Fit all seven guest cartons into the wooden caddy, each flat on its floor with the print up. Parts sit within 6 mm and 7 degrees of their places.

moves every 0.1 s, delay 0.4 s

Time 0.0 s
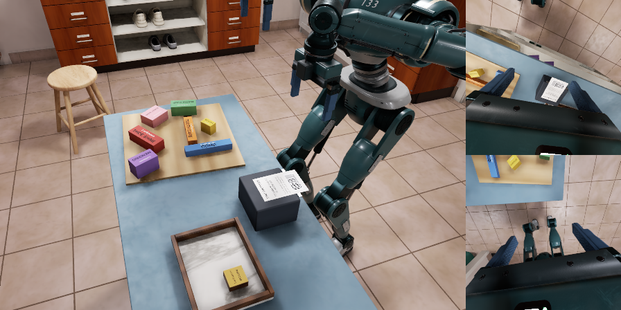C540 R518601520501600500452500588110e511561593 L548621436500600500549500413110e619578417

hold
B500501497
B501503490
B502506481
B504508471
B505511461
B506514452
B507516444
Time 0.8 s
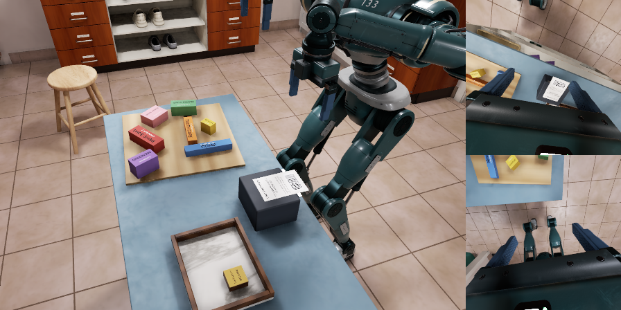C540 R518601521501600500453500588110e512561594 L546621437500600500547500412110e618578416

B509518436
B510520430
B510521425
B510522422
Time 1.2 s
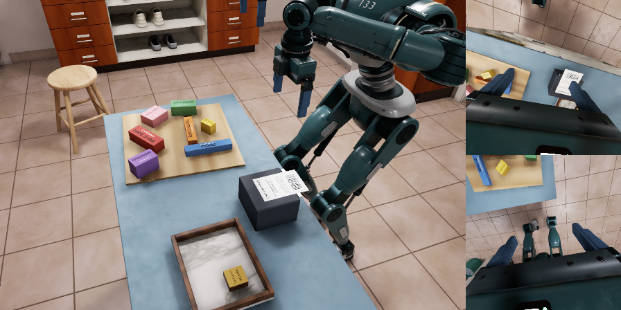C540 R516601529501600500466500594110e521561602 L532621442500600500534500406110e599578411

B511523419
B511523417
B511523416
B511523417
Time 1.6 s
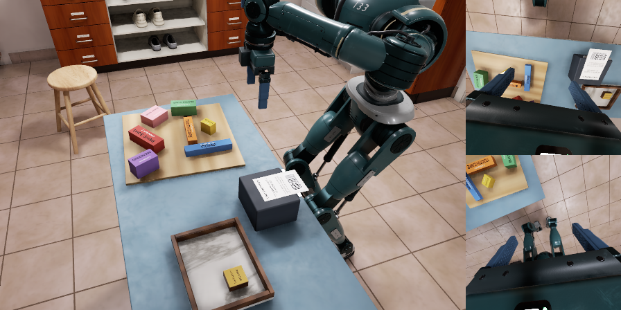C540 R515601542501600500488500599110e535561612 L511621453501600500513500401110e570578409

B511523420
B511522424
B510521428
B509519433
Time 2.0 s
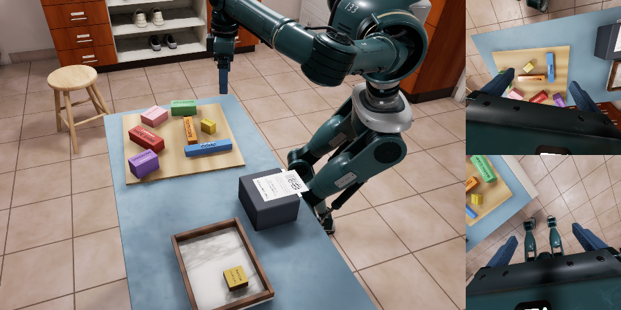C540 R516601555501600500509500600110e549561618 L494621469501600500491500400110e546578412

B508517439
B507515447
B505512456
B504510465
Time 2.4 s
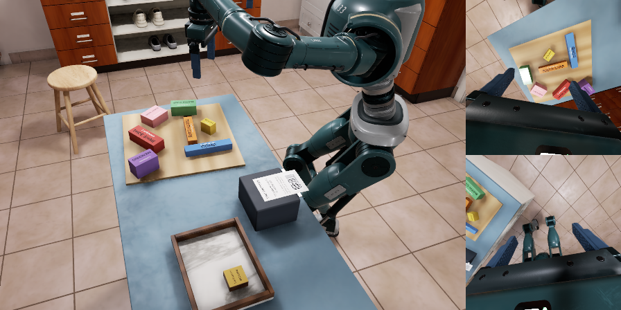C540 R521601567501600500531500595110e567561622 L480621488501600500470500405110e518578421

B503507474
B502505484
hold
hold
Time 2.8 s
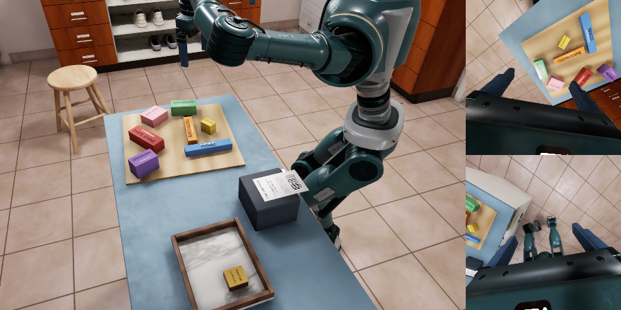C540 R526601576501600500545500589110e583561622 L473621503501600500455500411110e497578434

hold
hold
hold
L500501499
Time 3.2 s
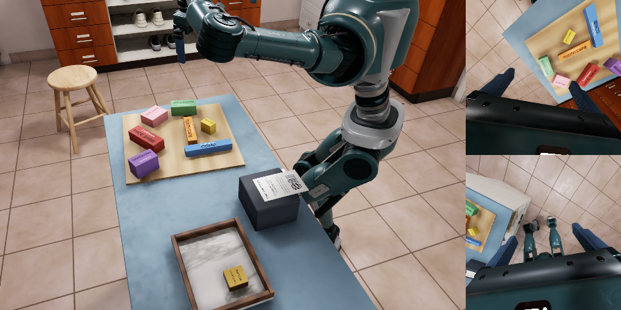C540 R527601577501600500548500588110e585561621 L472621506501600500452500412110e494578436

L502504493500498500500
L504509484500495500500
L507517472500490500500
L509522462500486500483
L511525457500483500500
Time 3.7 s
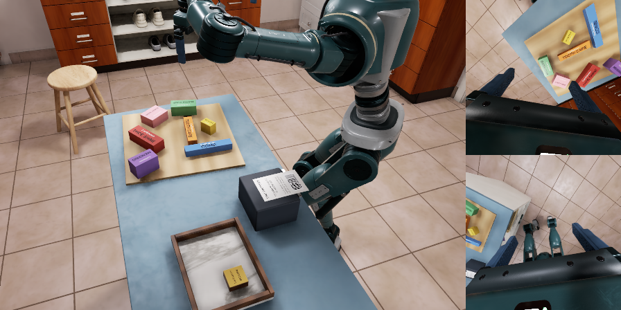C540 R527601577501600500548500588110e585561621 L473622505500600500453500412110e494578435

L511525457500482500467
L511524459500482500500
L510524460500482499468
L510524460500481499500
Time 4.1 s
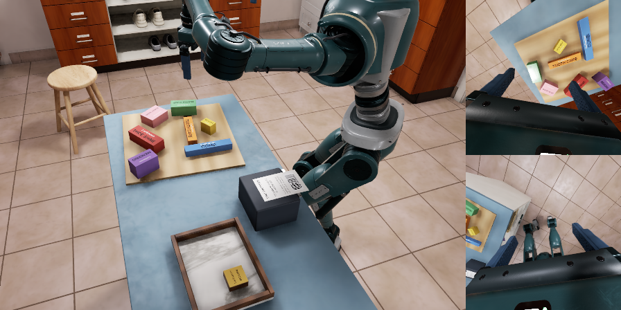C540 R527601577501600500548500588110e585561621 L476630491500600500471500404100e500584420

L510524460500481500469
L510527460500482500500
L509531462500483500500
L507533469500485500500
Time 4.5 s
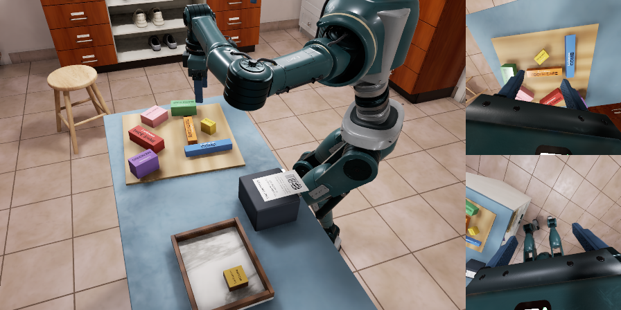C540 R527601577501600500548500588110e585561621 L480639476500600500494500400069e508590409

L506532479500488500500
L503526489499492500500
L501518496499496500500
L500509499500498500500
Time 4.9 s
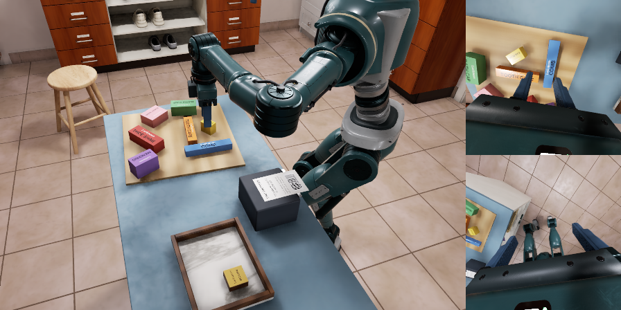C540 R527601577501600500548500588110e585561621 L484653458500600501522501403042e525598395

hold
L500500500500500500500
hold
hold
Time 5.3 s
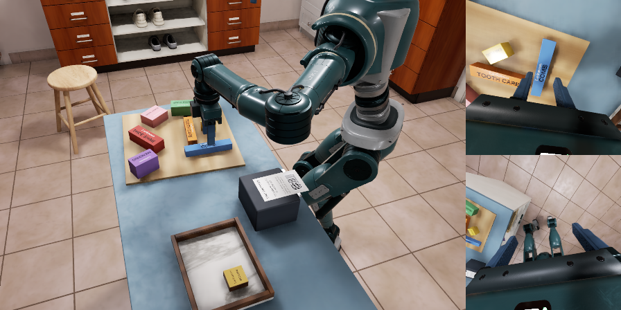C540 R527601577501600500548500588110e585561621 L485661455500600500530500405042e527599393

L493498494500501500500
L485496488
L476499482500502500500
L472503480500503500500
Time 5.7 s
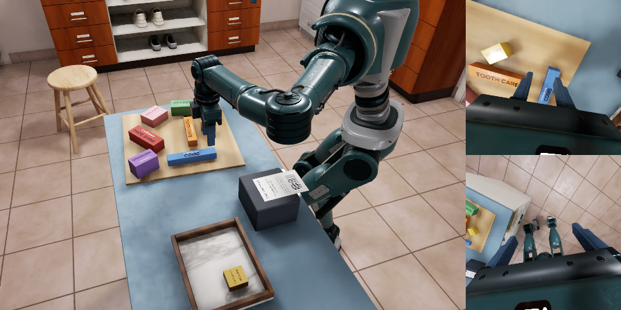C540 R527601577501600500548500588110e585561621 L485661455500600500530500405042e527599393

L478508484
L488510491
L496508496
hold
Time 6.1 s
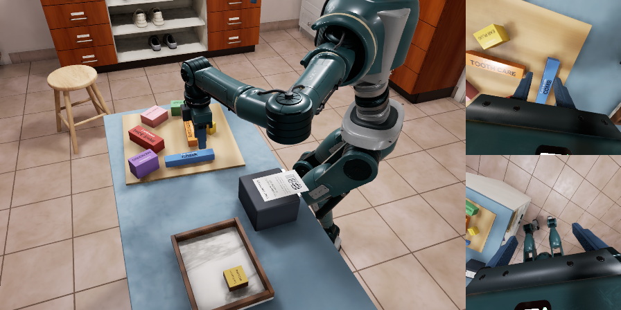C540 R527601577501600500548500588110e585561621 L476661448500600500528500404042e527599394

hold
hold
L500504499
L501509498500501500493
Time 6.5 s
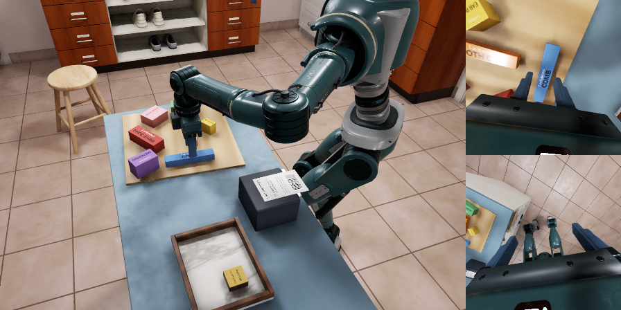C540 R527601577501600500548500588110e585561621 L473664446500600500527500404042e526599394

L501511498
L501509499
hold
hold
L500500500
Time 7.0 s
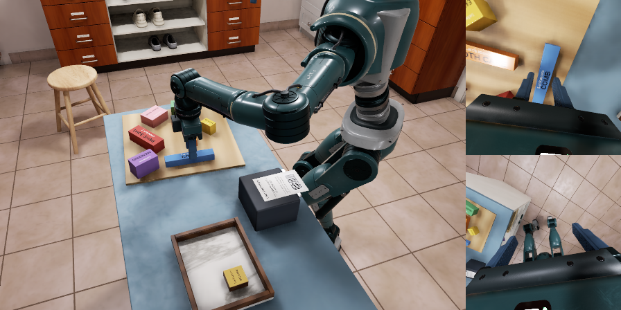C540 R527601577501600500548500588110e585561621 L473667445500600500526500404035e526599394

L500500500500500500486
hold
hold
hold
hold
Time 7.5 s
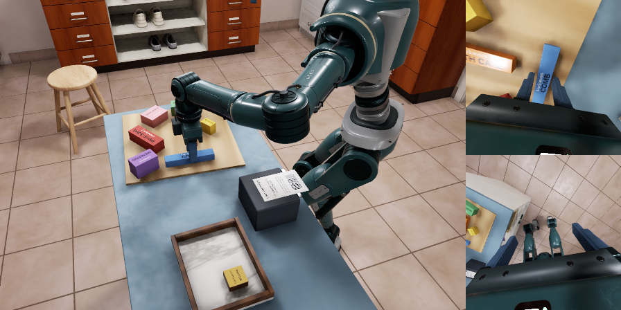C540 R527601577501600500548500588110e585561621 L473668445500600500526500403034e526599394

L500500500500500500494
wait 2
L500491500500499500500
L500481499500498500492
L503469492500492500500
Re500500500 L507463484500486500500e518506491
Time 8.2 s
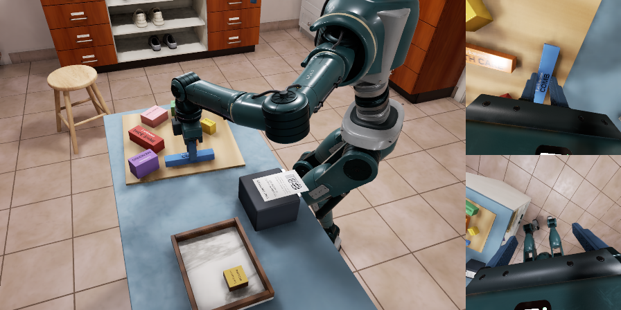C540 R527601577501600500548500588110e585561621 L473668445500600500526500404025e526599394

L511468474500482500500
L514479466500481500500
L516487462500481500500
L516491463500481500500
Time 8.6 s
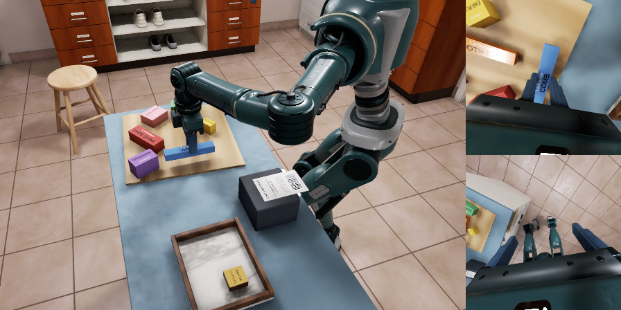C540 R527601577501600500548500588110e585561621 L475657442500600500537500407025e531600392

L515494464499481499500
L514496464499481499500e527510495
L514498465500481500500e528510496
L514499466500481500500e526505497
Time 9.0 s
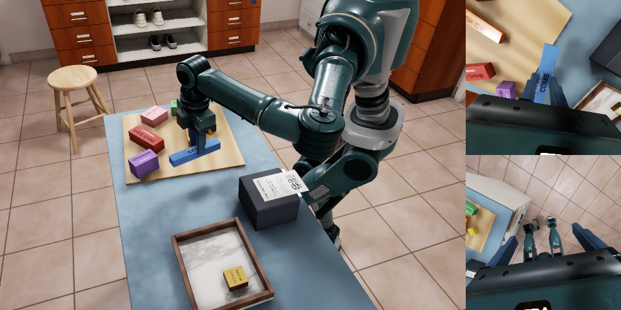C540 R527601577501600500548500588110e585561621 L481650427499600501561501421025e544604387

L514499466500481500500e526497497
L514500467500481500500e525496498
L514501467500481500500e525491498
L514500466500481500500
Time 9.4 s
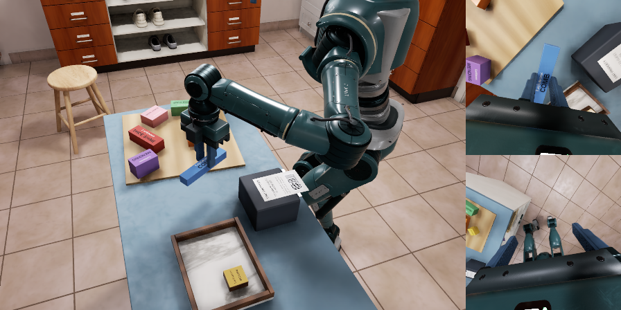C540 R527601577501600500548500588110e585561621 L487648414500600500578501438025e553607385

L514500466500481499500
L514500466500481500500
L514501465499481500500
L515502464499481500500e515502502
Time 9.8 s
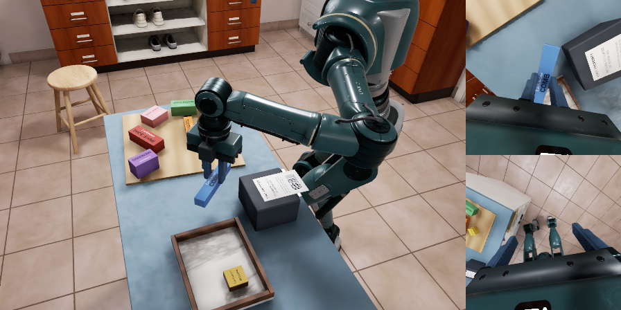C540 R527601577501600500548500588110e585561621 L493648398500600500594500465025e566604384

L515503464500481500500e513502502
L515505463500481500500e512502502
L516507461500481500500e511502502
L517509460500482500500e510503502
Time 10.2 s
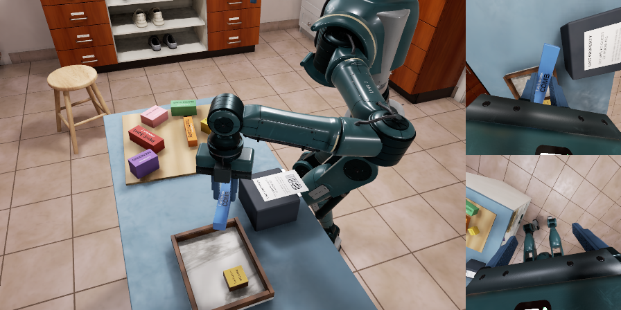C540 R527601577501600500548500588110e585561621 L499649383500600500600500493025e574604385

L515514464499484500500e508504502
L512518471499486500500
L507518482499491500500
L503516492500495500500
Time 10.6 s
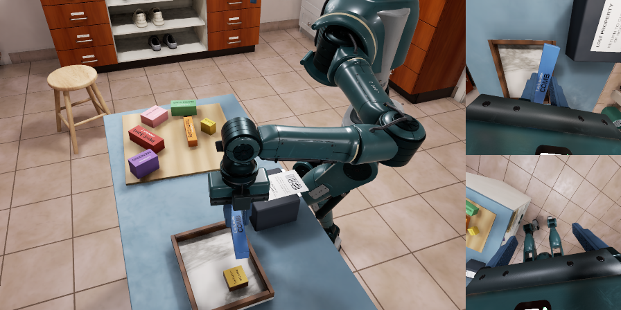C540 R527601577501600500548500588110e585561621 L506651367500600501598500520025e578605385

L501509498
L500503500
hold
hold
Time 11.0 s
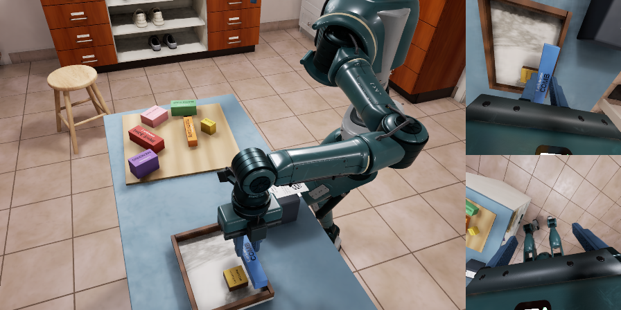C540 R527601577501600500548500588110e585561621 L510659358500600500594500534025e579607386

L501503501
L501505501500500499500
L501506501
L500506500
L500507500
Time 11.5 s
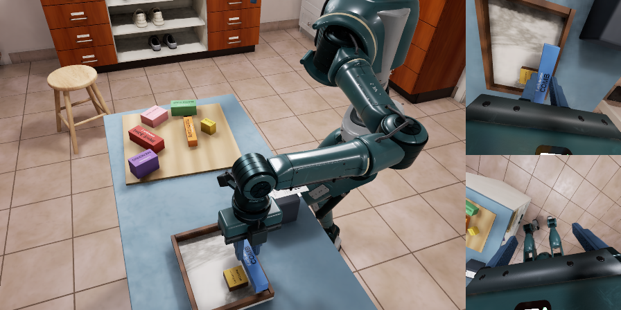C540 R527601577501600500548500588110e585561621 L510660358500600500594500535025e580607386

L500508500
L500509500e501505501
L501511500e501506501
L501509499e501505501
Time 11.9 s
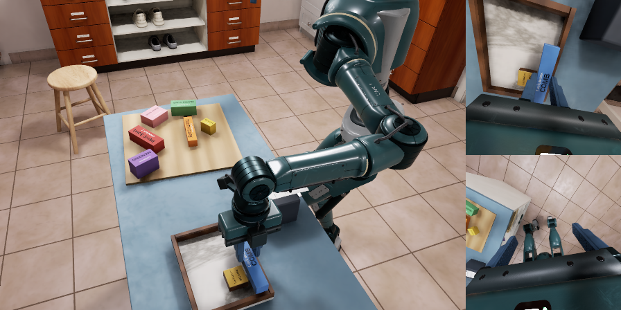C540 R527601577501600500548500588110e585561621 L510662359501600500594499535025e579608386

L501506498
L501506498
hold
hold
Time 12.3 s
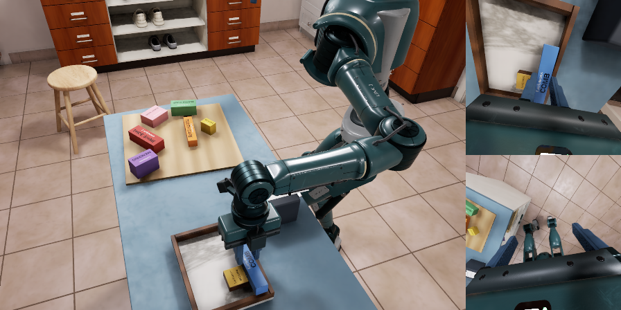C540 R527601577501600500548500588110e585561621 L510665359501600499594500535025e579609386

L501497498
L501488499501500500500
L500482502505500502500
L499483504509500504500
L499493503509500504500
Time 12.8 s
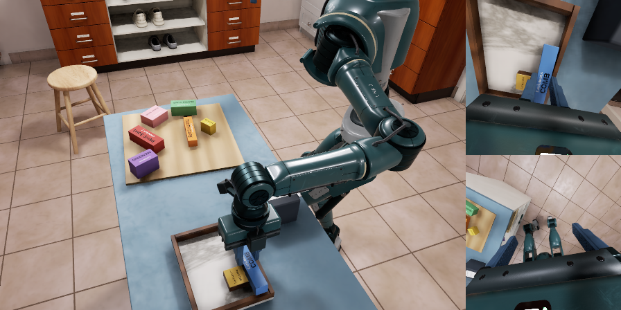C540 R527601577501600500548500588110e585561621 L510665359501600500594499535025e579609386

L499502502506500502500
hold
L499501501
hold
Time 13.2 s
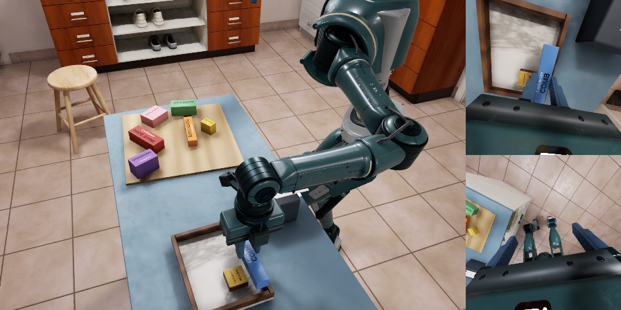C540 R527601577501600500548500588110e585561621 L510659360496599510594500535025e580608386

hold
L500503500
L500505500501501500500e500505501
L500506500e500505501
